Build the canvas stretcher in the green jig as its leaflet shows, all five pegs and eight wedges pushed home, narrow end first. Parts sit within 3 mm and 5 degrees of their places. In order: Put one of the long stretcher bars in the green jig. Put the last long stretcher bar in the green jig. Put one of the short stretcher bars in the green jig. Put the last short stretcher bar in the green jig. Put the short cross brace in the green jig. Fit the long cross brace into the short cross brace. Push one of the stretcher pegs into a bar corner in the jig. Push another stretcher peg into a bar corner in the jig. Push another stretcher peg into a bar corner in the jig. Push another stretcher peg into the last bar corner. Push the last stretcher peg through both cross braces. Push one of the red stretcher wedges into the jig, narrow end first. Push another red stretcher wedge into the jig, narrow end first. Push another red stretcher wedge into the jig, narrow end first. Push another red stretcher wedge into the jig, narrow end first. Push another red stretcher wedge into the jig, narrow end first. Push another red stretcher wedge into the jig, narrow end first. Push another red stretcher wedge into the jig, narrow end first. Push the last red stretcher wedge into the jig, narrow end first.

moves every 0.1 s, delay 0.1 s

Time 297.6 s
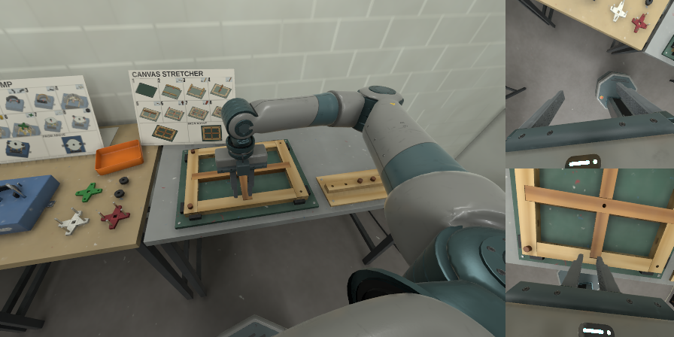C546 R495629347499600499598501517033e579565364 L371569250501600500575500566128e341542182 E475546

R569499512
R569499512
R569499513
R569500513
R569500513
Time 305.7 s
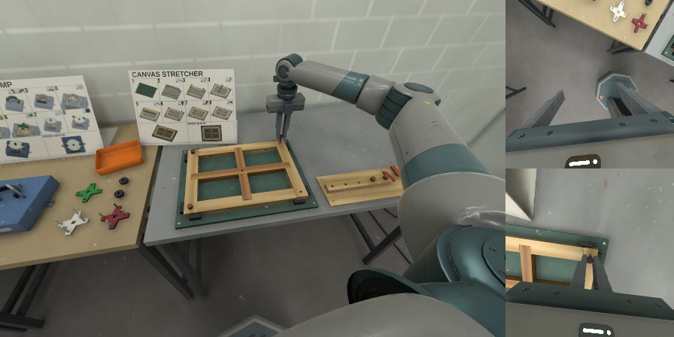C546 R529628418500600500598500517015e591562360 L371569250500600500575500566128e341542181 E475546

hold
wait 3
R501500499499500500500
R501502499498500500500
R500504499
R500505499
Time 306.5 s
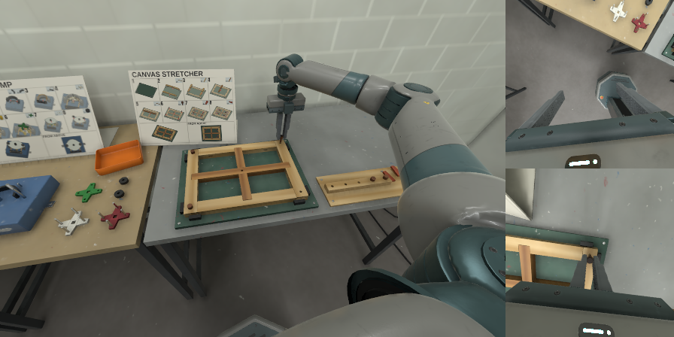C546 R529628418500600499598501517015e591562360 L371569250500600500575500566128e341542182 E475546

R500507500
R501507500
R501506500
R501503499
hold
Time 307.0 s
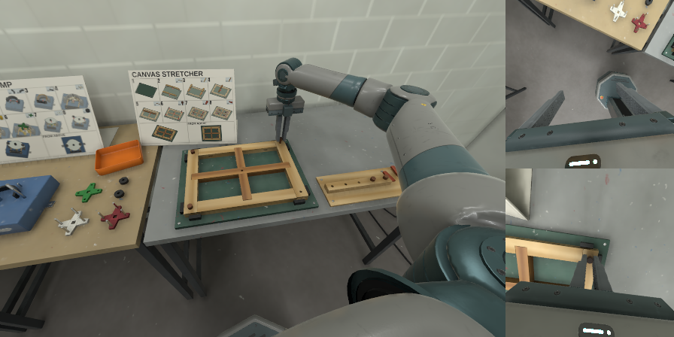C546 R529631418500600498598501517015e590564360 L371569250500600500575500566128e341542181 E475546

hold
hold
R501504499
R501508499
R501511499
R501510499
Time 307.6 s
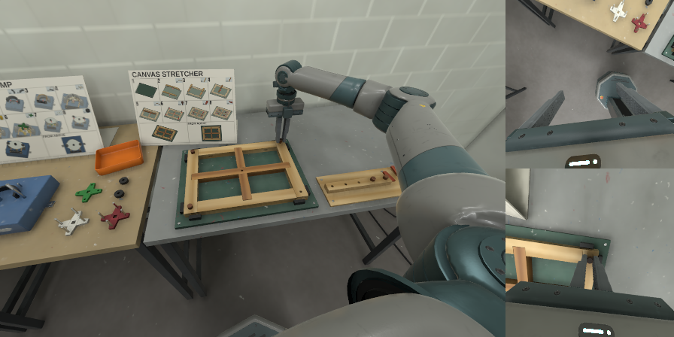C546 R529633418500600498598501517015e590564360 L371569250500600500575500566128e341542182 E475546

hold
R500503499
hold
hold
R500502499500500500518
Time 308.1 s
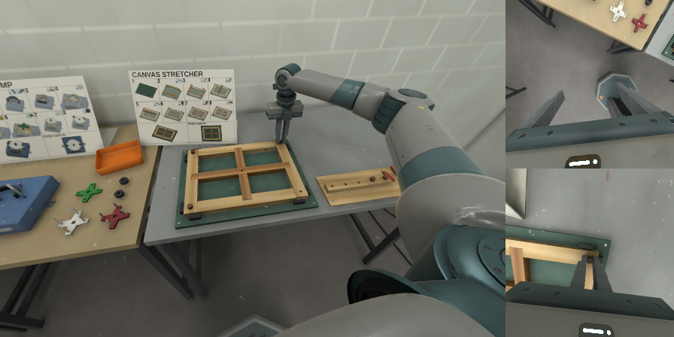C546 R529635419500600499598501517015e590565360 L371569250500600500575500566128e341542182 E475546

hold
R501501500
hold
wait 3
R501487499
R503476498
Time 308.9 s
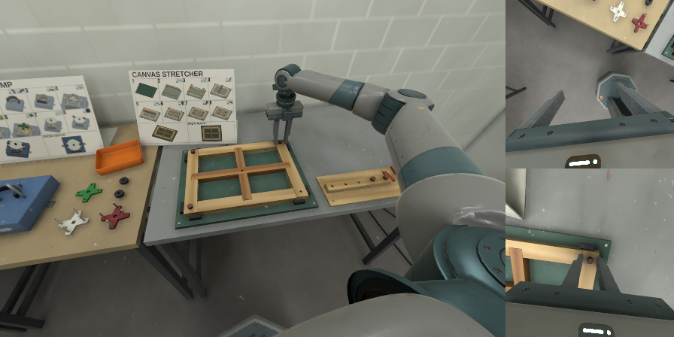C546 R529635418500600499598500517033e590566360 L371569250500600500575500566128e341542182 E475546

R513475492
R526485483
R540494473e542495481
R549498467e550495475
R554499464e552494471
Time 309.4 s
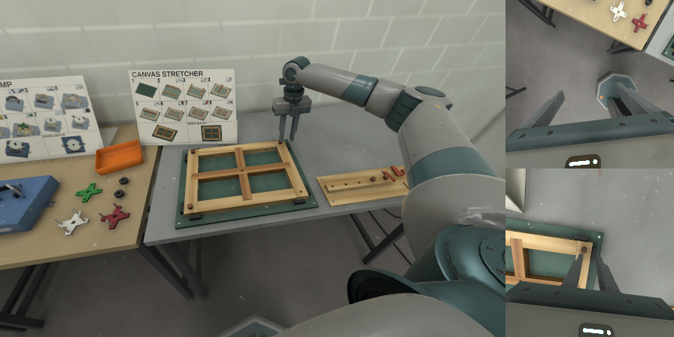C546 R536629414500600499598500517033e599563356 L371569250500600500575500566128e341542181 E475546

R556500463
R556500463
R556499463
R555499463500500500500
R555499463
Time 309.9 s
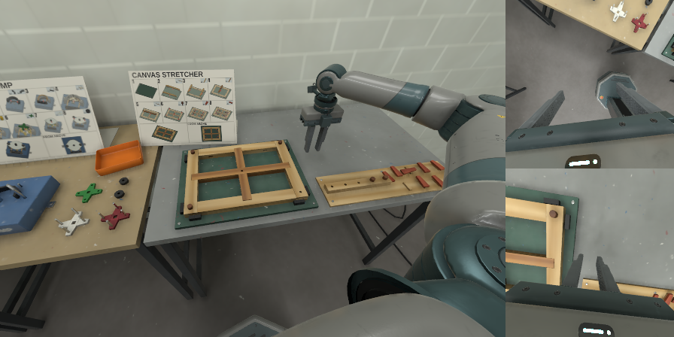C546 R559629399500600499598500517033e622561341 L371570250500600500575500566128e341542181 E475546

R556499463
R556499463
R555499463
R555499463
R555499464
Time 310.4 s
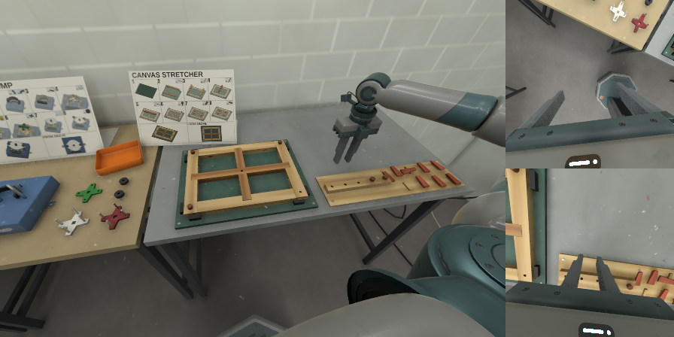C546 R583629383500600500598500517033e641556320 L371570250500600500575500566128e340542182 E475546

R553499465e527487449
R543503471e521491458
R532505478
R517505488
R508503494
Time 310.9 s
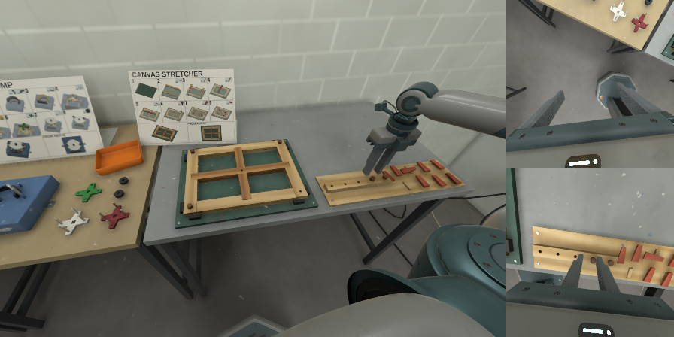C546 R603630370499600500598501517033e651551301 L371569251500600500575500566128e340542182 E475546

hold
hold
hold
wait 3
R499499499
hold
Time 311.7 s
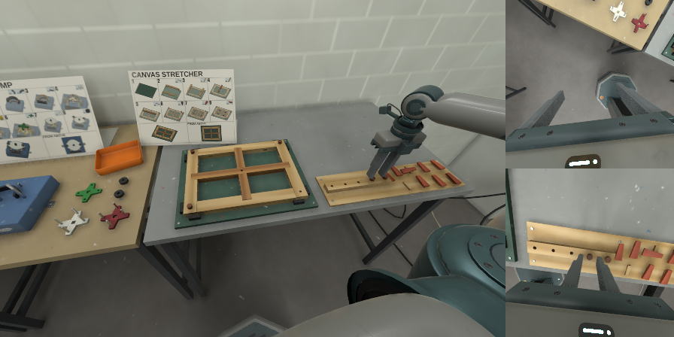C546 R606631369500600499598500517033e652550299 L371569251500600500575500566128e340542182 E475546

hold
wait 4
R500505499
R500511499
R501514499
R501513499
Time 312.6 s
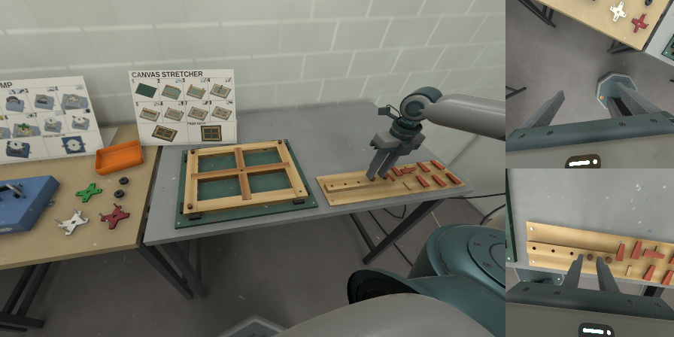C546 R605632369500600499598500517033e652550299 L371569251500600500575500566128e340542182 E475546

R500508499
hold
hold
hold
R500499499501500500478
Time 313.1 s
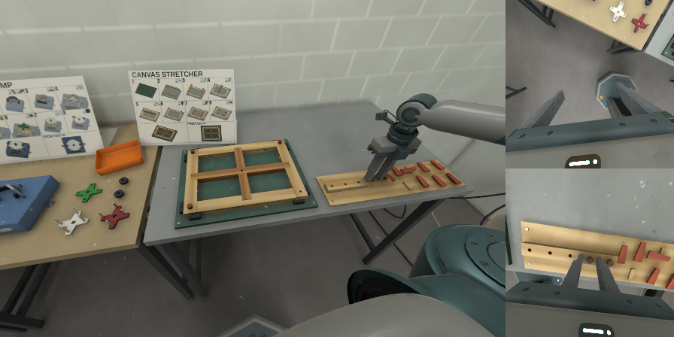C546 R605636369500600499598500517033e652551300 L371569251500600500575500566128e340542182 E475546

hold
hold
R501499499500500500500
hold
R500499499500500500495
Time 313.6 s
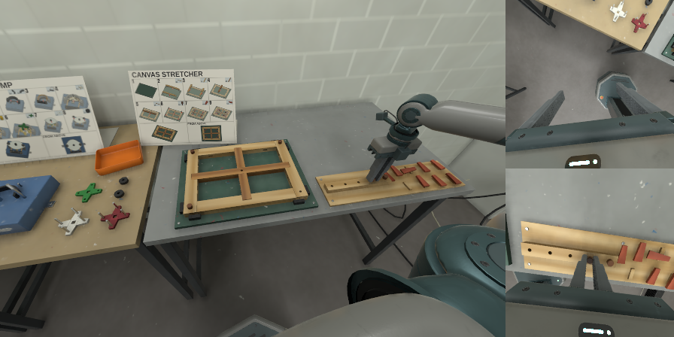C546 R605636369500600500598500517015e652551299 L371569251500600500575500566128e340542182 E475546

hold
hold
R500484499
R499469499
R492459498
R482461495
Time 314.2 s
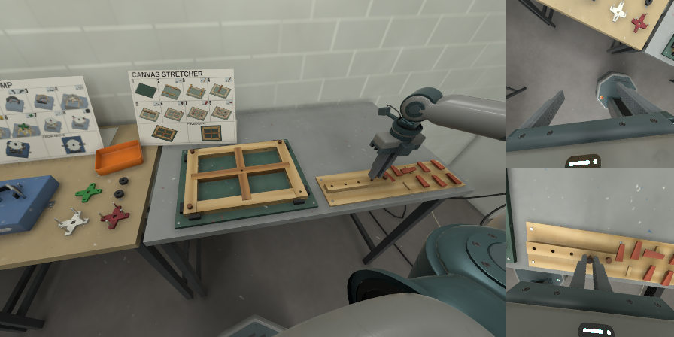C546 R605630368500600500598500517015e652550299 L371569251500600500575500566128e340542182 E475546

R463474491
R446486488
R435495486
R431498485
R431499484
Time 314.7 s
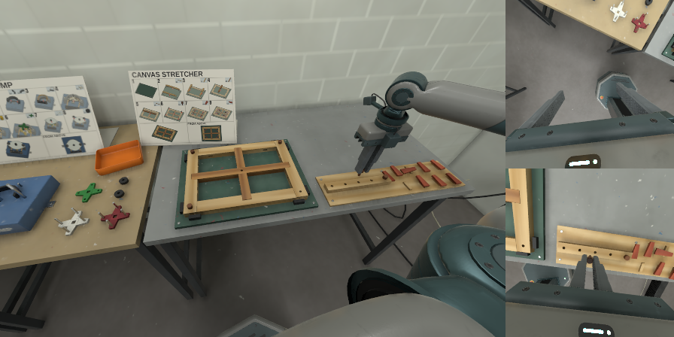C546 R586621365500600500598499517015e649551306 L371569251500600500575500566128e340542182 E475546

R431499483
R431499484e468511550
R431500484e462510552
R432501485e458508552
R436505485e455511549
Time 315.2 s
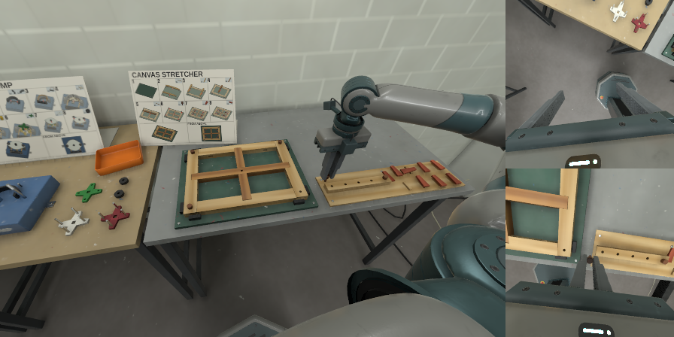C546 R556621358500600500598500517015e637557326 L371569251500600500575500566128e340542182 E475546

R452513489
R470520492
R487517495
hold
hold
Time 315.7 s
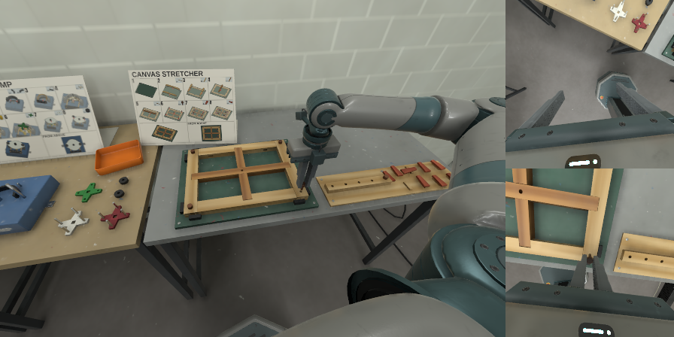C546 R540627354500600500598500517015e624561340 L371569250500600500575500566128e341542182 E475546

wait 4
R501500500
hold
hold
hold
R501499499
hold
hold
R501501500
R501503500499500500500
